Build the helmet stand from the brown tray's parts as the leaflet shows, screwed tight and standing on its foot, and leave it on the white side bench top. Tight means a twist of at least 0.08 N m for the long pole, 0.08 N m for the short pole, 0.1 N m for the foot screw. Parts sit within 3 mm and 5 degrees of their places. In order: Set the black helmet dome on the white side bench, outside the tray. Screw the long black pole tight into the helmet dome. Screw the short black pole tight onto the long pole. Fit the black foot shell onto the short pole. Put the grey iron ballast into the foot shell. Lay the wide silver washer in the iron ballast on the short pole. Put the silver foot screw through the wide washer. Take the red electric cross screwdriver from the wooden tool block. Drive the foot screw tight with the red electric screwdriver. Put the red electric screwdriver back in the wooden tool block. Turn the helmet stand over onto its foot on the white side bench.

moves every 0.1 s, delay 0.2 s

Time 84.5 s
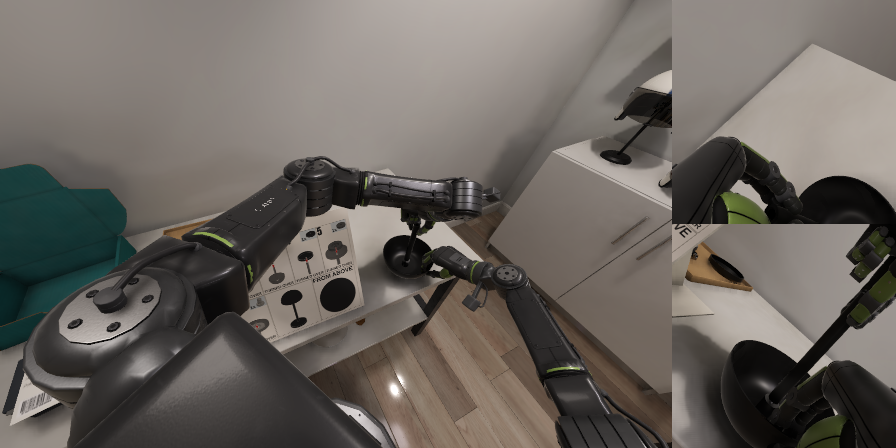C547 R569654349477593530443463573000t514538624i523550624m506552626r490543556l478541551e586604246 L557624363500600500521500402006t517465624i523447624m506441625r490457556l478458551e488569337 E537546

L498501498500557500500
L498501498499555500500
L498501499499549499500t496489497e473490503
L498501500500541499500
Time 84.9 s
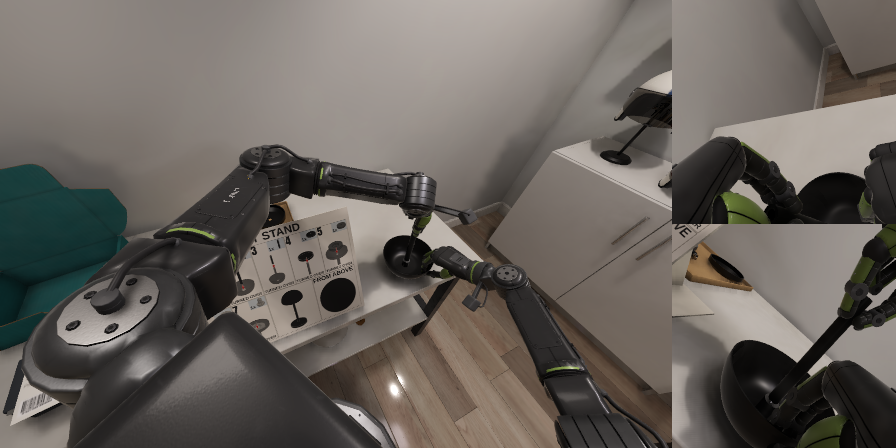C547 R569655349477593530443463573000t514538624i523550624m506552626r490543556l478541551e586604246 L557624362500600500442500419006t517464623i523447624m506441625r490457556l478458551e468566342 E537546

L498501500500536499500
L499501500500535500500
L499501501500534500500t495492497m500506498
L499501501500534500500i500502499
